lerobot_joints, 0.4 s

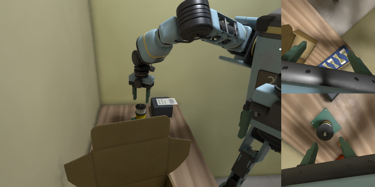R joints 124 -4 122 109 -101 -55 -127, 347 -514 174, 0 -1 -100, -50 87 -1, 56. L joints 109 21 -81 99 97 -101 80, 429 51 336, 0 1 -100, 0 100 1, 110. Torso joints 491. Camera 813 119 602, -53 -72 -45, -81 59 1
{"right_j1.pos": 124.0, "right_j2.pos": -3.7, "right_j3.pos": 122.5, "right_j4.pos": 109.4, "right_j5.pos": -101.1, "right_j6.pos": -54.8, "right_j7.pos": -126.5, "right_grip.pos": 51, "left_j1.pos": 109.1, "left_j2.pos": 20.6, "left_j3.pos": -80.9, "left_j4.pos": 99.5, "left_j5.pos": 96.7, "left_j6.pos": -100.5, "left_j7.pos": 79.9, "left_grip.pos": 100, "t1.pos": 491.1}

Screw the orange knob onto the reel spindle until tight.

{"right_j1.pos": 123.8, "right_j2.pos": -14.0, "right_j3.pos": 126.0, "right_j4.pos": 109.4, "right_j5.pos": -100.7, "right_j6.pos": -55.2, "right_j7.pos": -109.6, "right_grip.pos": 51, "left_j1.pos": 109.2, "left_j2.pos": 20.5, "left_j3.pos": -80.8, "left_j4.pos": 99.4, "left_j5.pos": 96.7, "left_j6.pos": -100.6, "left_j7.pos": 80.0, "left_grip.pos": 100, "t1.pos": 490.9}
